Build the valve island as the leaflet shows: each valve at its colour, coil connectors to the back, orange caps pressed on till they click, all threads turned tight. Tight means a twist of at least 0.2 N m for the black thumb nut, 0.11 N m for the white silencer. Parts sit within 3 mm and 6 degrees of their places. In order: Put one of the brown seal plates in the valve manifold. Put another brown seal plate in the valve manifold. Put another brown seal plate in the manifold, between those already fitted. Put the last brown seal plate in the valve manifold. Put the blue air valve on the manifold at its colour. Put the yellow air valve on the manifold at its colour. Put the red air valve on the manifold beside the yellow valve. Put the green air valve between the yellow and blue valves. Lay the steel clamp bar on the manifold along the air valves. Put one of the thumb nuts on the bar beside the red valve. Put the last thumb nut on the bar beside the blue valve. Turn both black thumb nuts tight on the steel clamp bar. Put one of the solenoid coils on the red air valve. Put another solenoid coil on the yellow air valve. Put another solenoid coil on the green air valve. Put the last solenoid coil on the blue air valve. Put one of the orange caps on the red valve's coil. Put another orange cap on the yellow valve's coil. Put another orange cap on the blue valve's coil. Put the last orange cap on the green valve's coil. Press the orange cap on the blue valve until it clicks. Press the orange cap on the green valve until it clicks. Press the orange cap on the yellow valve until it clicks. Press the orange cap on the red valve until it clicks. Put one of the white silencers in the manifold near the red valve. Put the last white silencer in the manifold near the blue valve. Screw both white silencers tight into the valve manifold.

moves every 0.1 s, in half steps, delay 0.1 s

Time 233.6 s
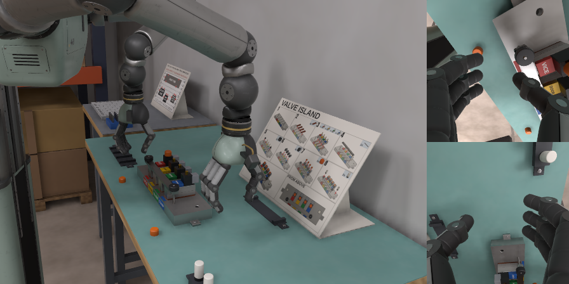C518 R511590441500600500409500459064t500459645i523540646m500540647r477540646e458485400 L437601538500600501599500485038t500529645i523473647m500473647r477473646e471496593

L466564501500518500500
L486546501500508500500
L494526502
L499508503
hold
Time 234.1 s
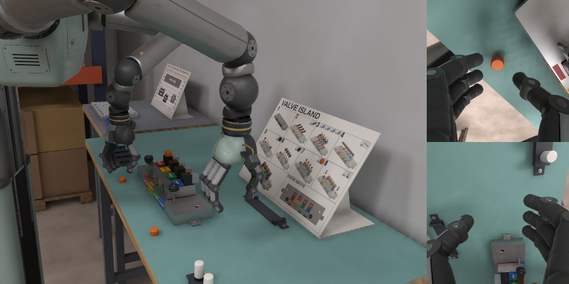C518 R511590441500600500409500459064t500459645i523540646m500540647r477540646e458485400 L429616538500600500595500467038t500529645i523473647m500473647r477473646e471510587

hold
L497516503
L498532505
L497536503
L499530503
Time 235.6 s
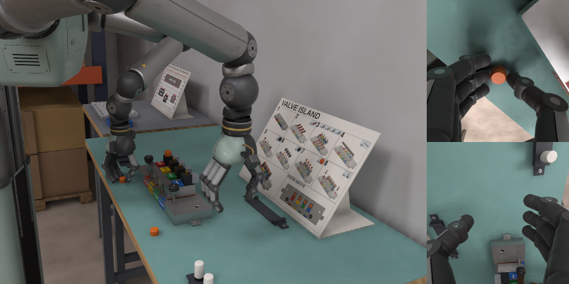C518 R511590441500600500409500459064t500459645i523540646m500540647r477540646e458485400 L429624538500600500595500469019t500519645i523484647m500483647r477484647e469516588

Lt500498499i500501500m500504499r500501500
Lt500495498i500502499m500506498r500502499
Lt500490496i500504498m500508497r500503498
Lm500508497
L498490501t500490496i500504499m500510497r500503499
L498474501
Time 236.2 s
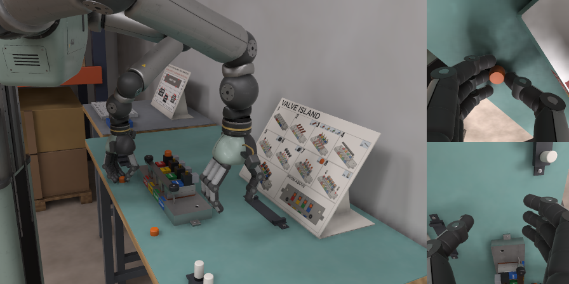C518 R511590441500600500409500459064t500459645i523540646m500540647r477540646e458485400 L429624538500600500595500469017t500517644i523489645m500482648r477488645e470516588

L503450501500498500500t500492497i500501500m500512496
L513430499500492500500r500501500
L529418493500484500500t500493498e510422513
L549418489500472500500e504418522
L569428485500462500500e497428529
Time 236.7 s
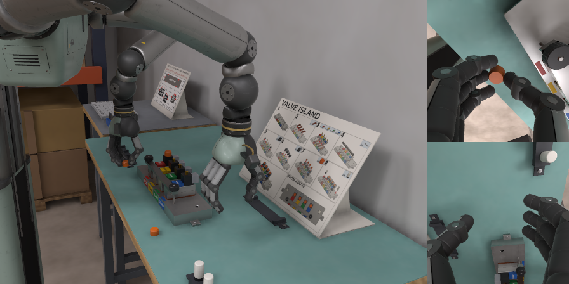C518 R511590441500600500409500459064t500459645i523540646m500540647r477540646e458485400 L434607537500600500597500477017t500516644i523490645m500481648r477490645e471504589

Re503508501 L583442482500456500500
L592454478500450500500
L594462477500448500500
L594468477500450500500
L589474480500454500500
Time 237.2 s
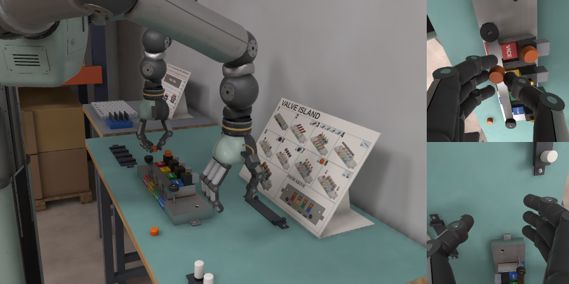C518 R511590441500600500409500459064t500459645i523540646m500540647r477540646e458486400 L459593531500600500598500522017t500516644i523490645m500481648r477490645e470490595

L568490486500464500500
L538514493499478498500i500501500m500514495r500501500
L514522499499490498500
hold
L498500501
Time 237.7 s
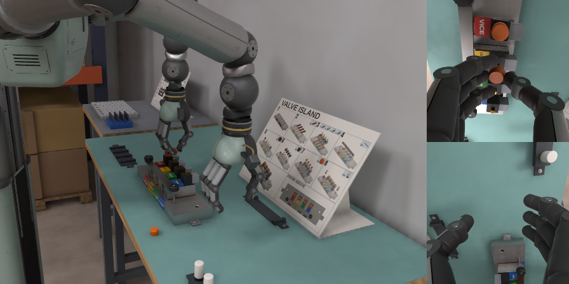C518 R511590441500600500409500459064t500459645i523540646m500540647r477540646e457486400 L472594528500600500590500544017t500516644i523491645m500482648r477491645e470491594

hold
hold
L497508499e501500493
L497516499
L498518501
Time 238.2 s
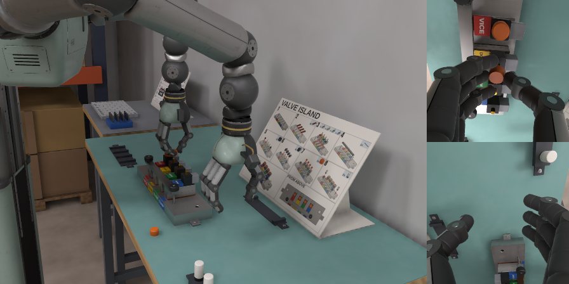C518 R511590441500600500409500459064t500459645i523540646m500540647r477540646e457486400 L472595527500600500590500544017t500516644i523491645m500482648r477491645e470491594

L496516501
L496514501
L498514501
L498510501
hold
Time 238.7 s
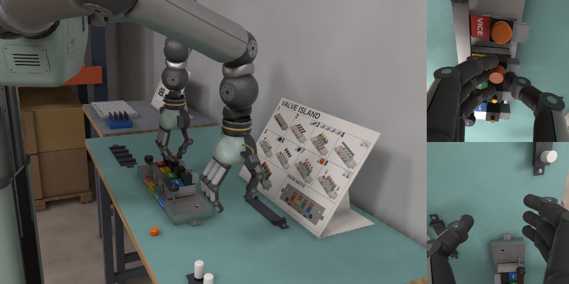C518 R511590441500600500409500459064t500459645i523540646m500540647r477540646e457486400 L472600527500600500590500544016t500516644i523491645m500482648r477491645e471494593

L496502501
hold
hold
hold
R482506509t500504499i500496500m500497499r500496500 Lt500496499m500507498
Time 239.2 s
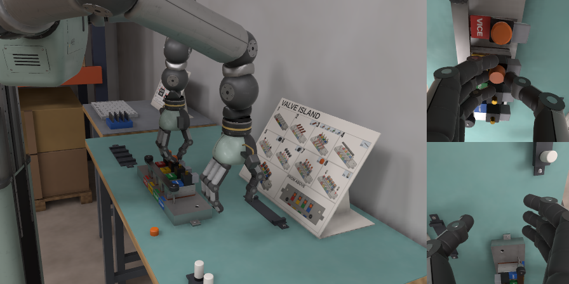C518 R511590441500600500409500459064t500459645i523540646m500540647r477540646e458486400 L472600527500600500590500544016t500516644i523491645m500482647r477491645e471495593

R462518519t500507499i500493500m500493499r500493500 L498500501500498500500t500499500m500501500
R438530529t500510500i500490500m500490500r500490500 Lt500501500i500499500m500499500r500499500
R421538538t500506500i500490500m500489500r500490500 L496500501500500500500
R408546545t500507499i500497500m500497500r500497500e494534490 Lt500501500i500498500m500499500r500498500
R403550548t500501500e498542494 L497498503t500501500i500498500r500498500
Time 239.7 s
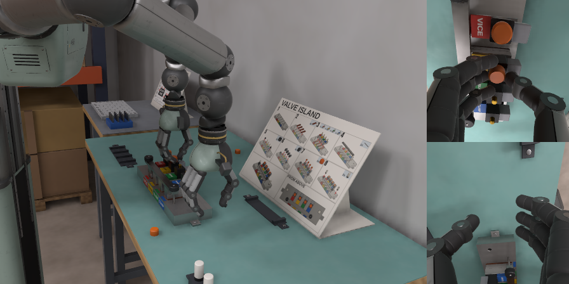C518 R496598448500600500409500459045t500467645i523530646m500530646r477530646e456489397 L472600527500600500589500545020t500518645i523491645m500481648r477490645e471495592

R401550548t500503500i500498500m500498500r500498500 Lt500505499i500494500m500495499r500494500
R403550548t500506499i500496499m500496499r500496499 L499494503t500510499i500488501m500493499r500488501
R408548545t500516496i500491498m500491498r500491498 L499478503t500510500i500486502m500493500r500486502
R415544541500498500500t500501500i500499500m500499500r500499500 L497460510t500507501i500489502m500496500
R432532534t500504500i500498500m500498500r500498500 L495452541i500493501r500494501
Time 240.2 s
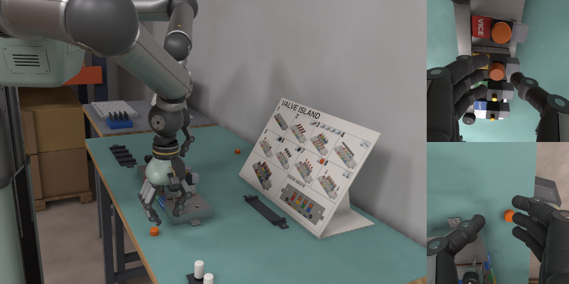C518 R470612460500600500409500459030t500477643i523525645m500525645r477525645e457500398 L472597528500600500589500545035t500527644i523478646m500474647r477478646e471494593

R451522524t500494502i500503501m500502501r500503501 L492456577t500501500r500497500
R475510514i500502501r500502501 L490472605r500498500e466472598
R490502506 L490490620e455482608
L490498625e444492613
L491500622e437498605
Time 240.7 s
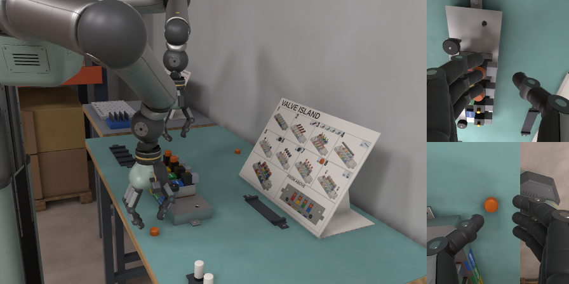C518 R462616464500600500409500459036t500473644i523527647m500526646r477527647e459505401 L470589552500600499589500545038t500528645i523473647m500473647r477473646e463486615

L490500616e431498597
L490500610
L490498584
L494498556
L497500529
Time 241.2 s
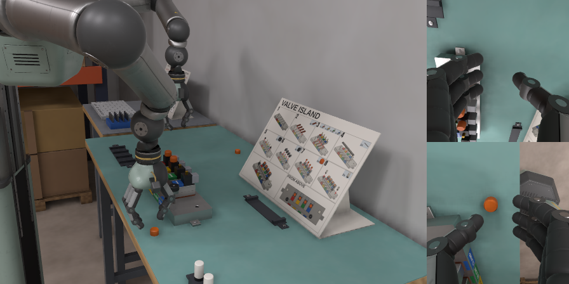C518 R462616464500600500409500459037t500472645i523527647m500526646r477527647e459505401 L468590580500600499589500545038t500528645i523473647m500473647r477473646e444486640

hold
hold
hold
hold
hold
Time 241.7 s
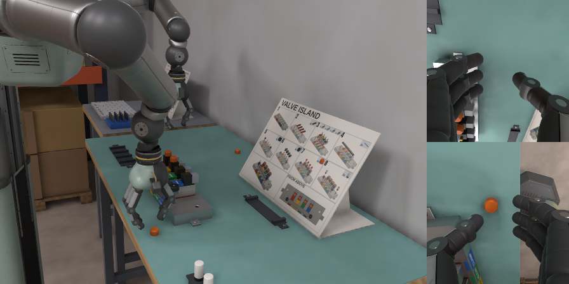C518 R462616464500600500409500459037t500472645i523527647m500526646r477527647e459505401 L468590582500600500589500545038t500528645i523473647m500473647r477473646e442486643

R509514501
R520530501
R513536501
R504532500
R498518501
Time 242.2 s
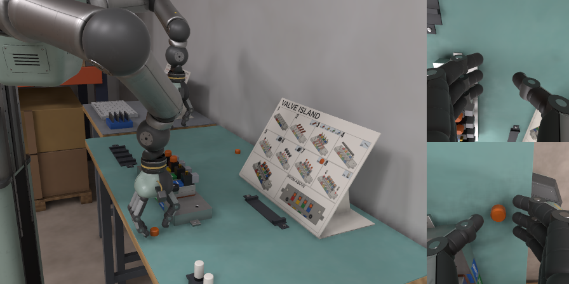C518 R465623465500600500409500459037t500472645i523527647m500526646r477527647e460508403 L468590582500600500589500545038t500528645i523473647m500473647r477473646e442486643

hold
R497498499
hold
Rt500501500i500498500m500499500r500498500
Rt500504500i500495500m500496500r500495500
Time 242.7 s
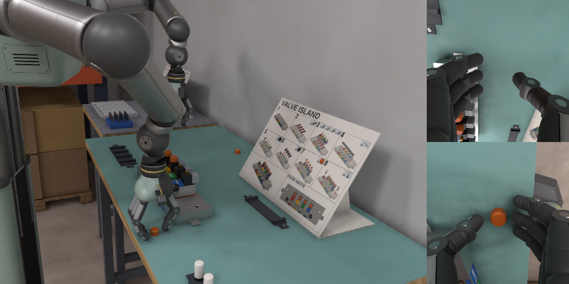C518 R465624465500600500409500459037t500472645i523527647m500526646r477527647e460509403 L468590582500600500589500545038t500528645i523473647m500473647r477473646e442486643

Rt500508500i500491500m500492500r500491500
Rt500510500i500489500m500490500r500489500
Rt500511500i500489500m500489500r500489500
Rt500503499i500498499m500499500r500498499
Rt500506498i500498499m500498499r500498499
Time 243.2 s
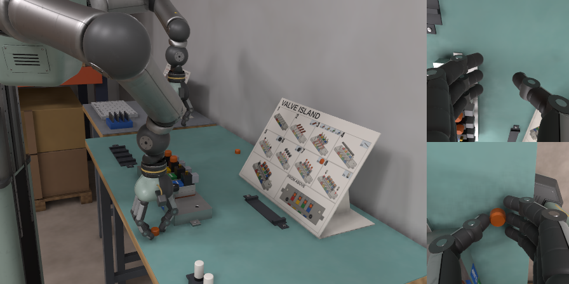C518 R465624465500600500409500459018t500481645i523515647m500517647r477515647e460509403 L468590582500600500589500545038t500528645i523473647m500473647r477473646e442486643

Rt500509496i500497498m500495497r500497498
R498496501t500508497m500494498
R498478501t500507498i500496499m500492498r500496499e503486503
R500456506i500498500r500498500e505472502
R508432525m500490497e516460513
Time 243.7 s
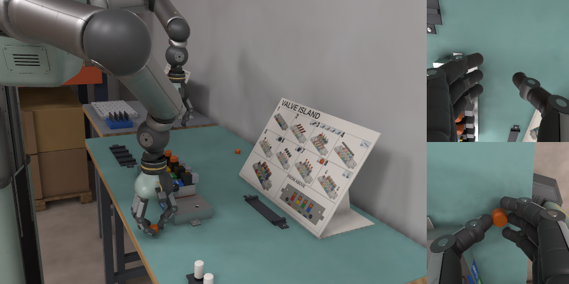C518 R465621465500600500409500459017t500485643i523511645m500519647r477511645e461508403 L468590582500600500589500545038t500528645i523473647m500473647r477473646e442486643

R517416547i500499500m500489497r500499500
R526418571t500506498
R533428588i500499500r500499500
R538436599500498500500i500499500r500499500
R540444600
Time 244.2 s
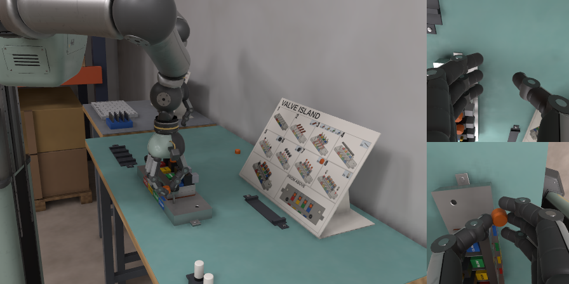C518 R472601482500600500409500458017t500485644i523510645m500519647r477510645e469497413 L468590582500600500589500545038t500528645i523473647m500473647r477473646e442486643

R539450597e540470594
R534458590e532472591
R523486564500498500500
R512512536
R505516513
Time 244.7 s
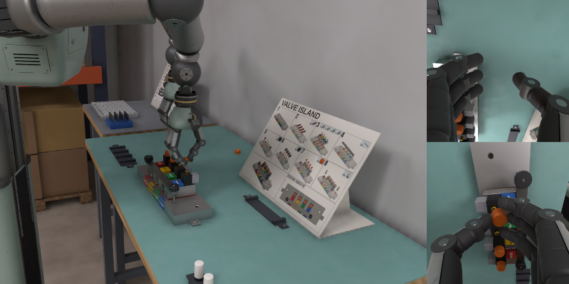C518 R481593504500600499410500457017t500485644i523510645m500519647r477509645e479490436 L468590583500600500589500545038t500528645i523473647m500473647r477473646e442486643

hold
Rm500488496
R497498499
R498500501
R500510500
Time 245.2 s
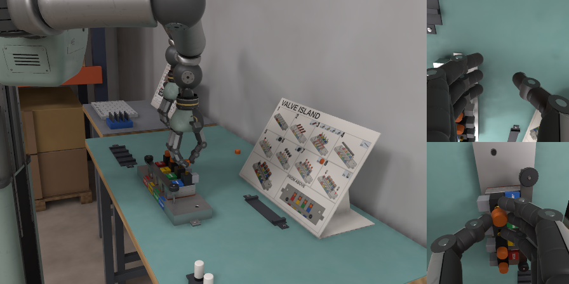C518 R481594505500600500410500457016t500485644i523510645m500519647r477509645e480492438 L468590582500600500589500545038t500528645i523473647m500473647r477473646e442486643

R499520498
R499520498
R499516498
R497514499
R497514499
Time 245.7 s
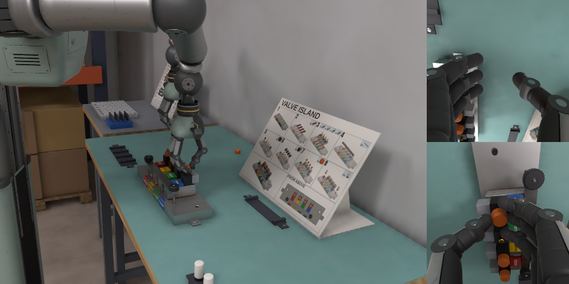C518 R482599505500600500410500457016t500485644i523510645m500519647r477509645e480495439 L468590582500600500589500545038t500528645i523473647m500473647r477473646e442486643

R497510499
R497506499
hold
hold
hold
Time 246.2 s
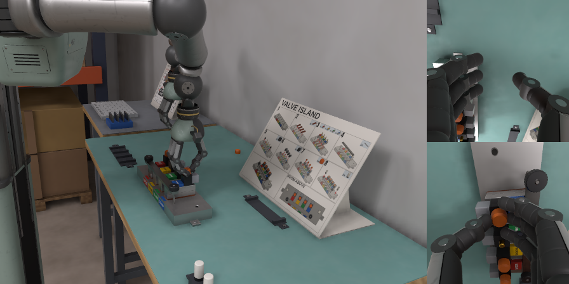C518 R482601505500600500410500457016t500484644i523510645m500518647r477509645e480496439 L468590582500600500589500545038t500528645i523473647m500473647r477473646e442486643

Rt500503499m500494498 L514504507500514500500
Rt500501500m500500501 L533514519500528500500
Rt500499500i500501500m500501500r500501500 L558524531500544500500
R497498499m500501500 L574532539500558500500e517506484
Ri500502500m500501499r500502500 L588540547500568500500e524506480
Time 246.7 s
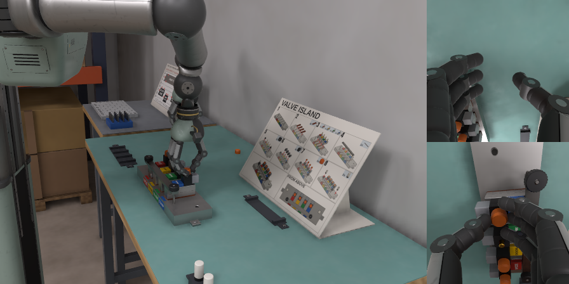C518 R482601505500600500410500457019t500483644i523510645m500519647r477510645e480496439 L478594588500600500598500520038t500528645i523473647m500473647r477473646e442488642

Rt500499500i500502500m500501500r500502500 L593540549499572498500e531510470
Rt500495500i500506501m500505500r500506501 L594540551499574498500e534518467
R497494499t500489500i500512501m500507500r500512501 L594538551499576498500e534532467
R499478496t500488500i500513501m500507500r500513501 L593538549499576498500e536542462
R504464488t500493501i500510501r500510501 L593540549499576498500e542546453
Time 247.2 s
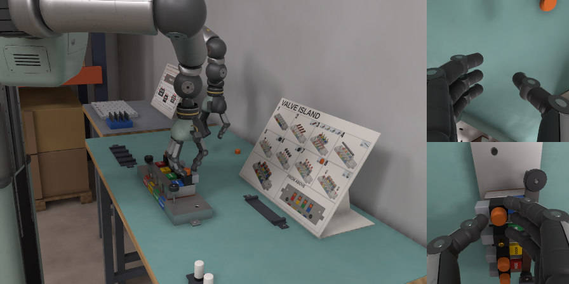C518 R482600505500600500410500457031t500476645i523518646m500525647r477518646e480496439 L504605602499600499589501453038t500528645i523473647m500473647r477473646e450491635

R522464457i500506501m500501500r500506501 L588538547501570497500e543550446
R540474423 L582534543501564497500e542554438
R549486401 L561528529501550497500e535548443
R555488394i500501500r500501500 L540516519501534497500
R556488393 L519506510499518498500
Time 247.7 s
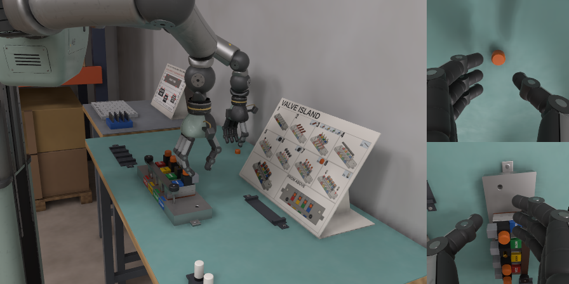C518 R492593488500600500410500457039t500471645i523526647m500527647r477526647e475490425 L526615613500600500549500413038t500528645i523473647m500473647r477473646e460504622

R555488396e465492441 L503500501500506500500
R552488399e467490451
R549490407e471490460
R538494429
R526494453
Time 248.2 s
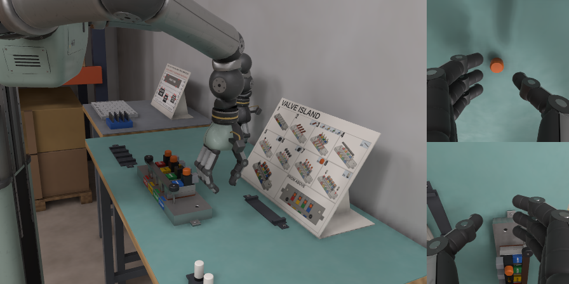C518 R507591461500600500410500457039t500471645i523527647m500527647r477527647e465488408 L527616614500600500544500410038t500528645i523473647m500473647r477473646e462506618

R513496478
R501496493
hold
hold
L494516500
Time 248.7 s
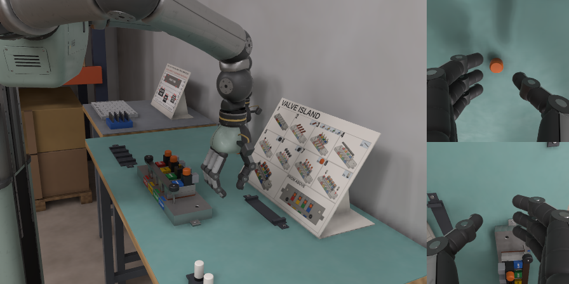C518 R509590457500600500410500457039t500471645i523527647m500527647r477527647e463488406 L527616614500600500544500410038t500528645i523473647m500473647r477473646e462506618

L492534501
L494538500
L496530500
L496516500
hold
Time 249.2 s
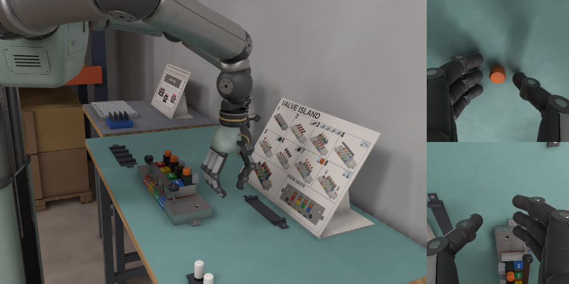C518 R509590457500600500410500457039t500471645i523527647m500527647r477527647e463488406 L526624614499600500544500410038t500528645i523473647m500473647r477473646e462511616

hold
L498498501
Lt500499500i500502500m500502500r500501500
Lt500495500i500505500m500506500r500505500
Lt500492500i500509500m500509500r500508500
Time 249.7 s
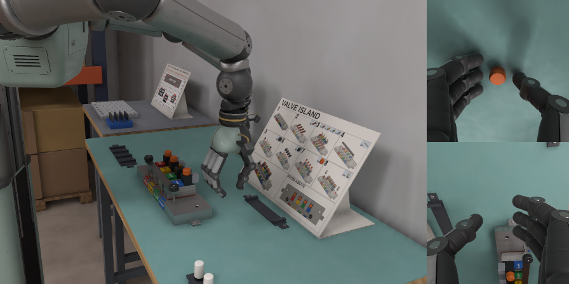C518 R509590457500600500410500457039t500471645i523527647m500527647r477527647e463488406 L527624614500600500544500410037t500528645i523474647m500474647r477474646e462511616

Lt500489500i500511500m500511500r500511500
Li500507500m500504500r500508500
Lt500497499i500502499m500503499r500502499
Lt500494498i500503499m500505498r500502499
Lt500491496i500504498m500508497r500503498
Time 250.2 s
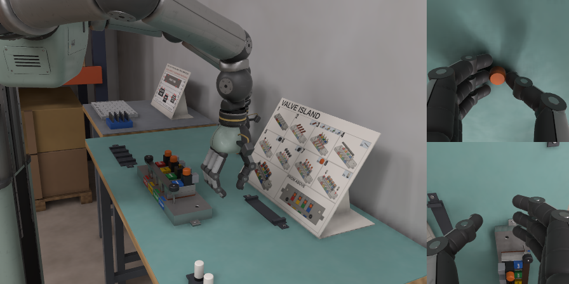C518 R509590457500600500410500457039t500471645i523527647m500527647r477527647e463488406 L527624614500600500544500410019t500519645i523484646m500482647r477484646e462511616

L496494500m500507498r500503499
L495480498i500503499m500508498r500503499
L492464490499496498500t500493498r500502500
L478458461500482500500t500494498m500510497
L462458431500468500500
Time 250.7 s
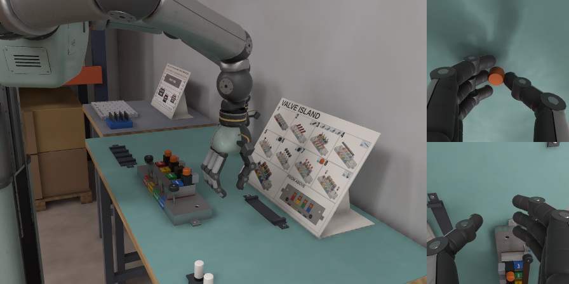C518 R509590457500600500410500457039t500471645i523527647m500527647r477527647e463488406 L526619612500600500547500412016t500516643i523488645m500481647r477488645e461508619

L452464412500460500500i500501500r500501500
L449468406500456500500
L450470402500456500500
L449470400501454502500
L447470400501454502500
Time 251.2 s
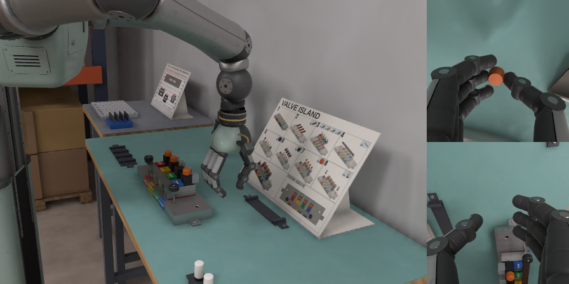C518 R509590457500600500410500457039t500471645i523527647m500527647r477527647e463488406 L513610587501600500577499437016t500516643i523489645m500482647r477488645e458504625

L447470400498454501500
L447470400498454501500
L450470402500454500500e525484455
L450470402500454500500m500512496e530466445
L450468402500454500500e531466438
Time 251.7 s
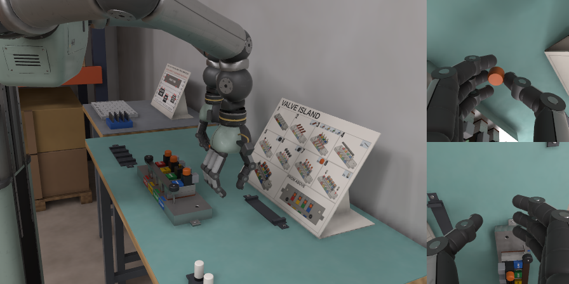C518 R509590457500600500410500457039t500471645i523527647m500527647r477527647e464487406 L499602560501600500597499476016t500516643i523489645m500482647r477489645e462503618

Re505502507 L448470402501452502500e529466432
L450468402498452501500e526458425
Re501506502 L449468404498454501500e524466419
L449470404500454500500e519472417
L450474408500456500500e514480417
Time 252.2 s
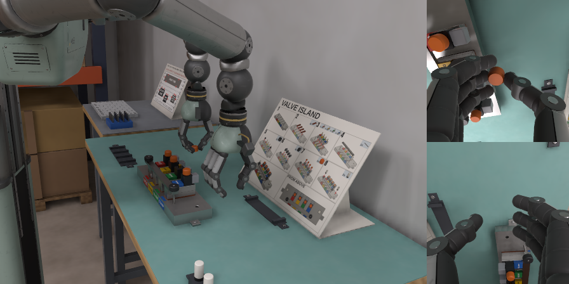C518 R509590457500600500410500457039t500471645i523527647m500527647r477527647e464487406 L486594532500600500598500519016t500516643i523489645m500482647r477489645e469492599

L458478418500462500500e510490429
L469502444498472501500e506510450
L483522474498484501500
L493518492
hold
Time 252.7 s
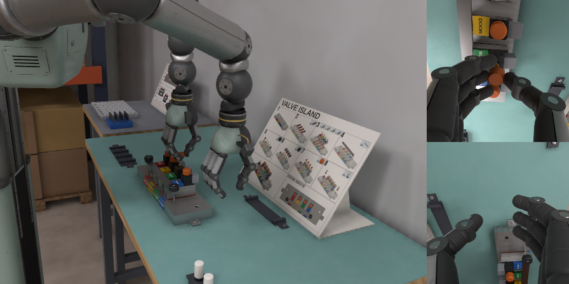C518 R509590456500600500410500457039t500471645i523527647m500527647r477527647e464488406 L478594516500600500590500544016t500516643i523489645m500482647r477489645e472492583

hold
hold
L494510500
L494520500
L496520501
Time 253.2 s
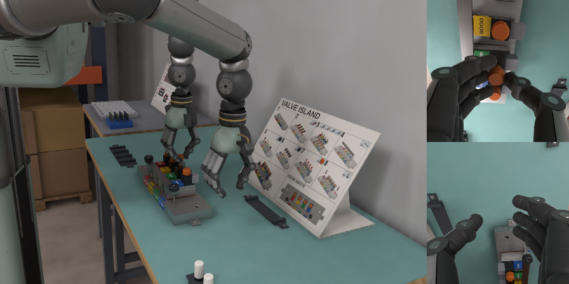C518 R509590456500600500410500457039t500471645i523527647m500527647r477527647e463488406 L477596516500600500590500544016t500516643i523489645m500482647r477489645e472493582

L499516503t500495499
L497514503
L496512501
L496510501
hold
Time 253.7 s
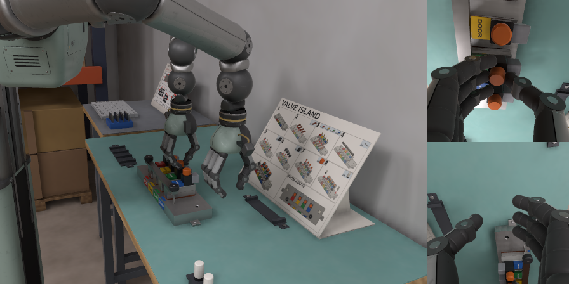C518 R509590457500600500410500457039t500471645i523527647m500527647r477527647e464488406 L477600516500600500590500544016t500517644i523489645m500483647r477489645e472496582

hold
L498500501
hold
hold
Lt500494498i500501500m500508497
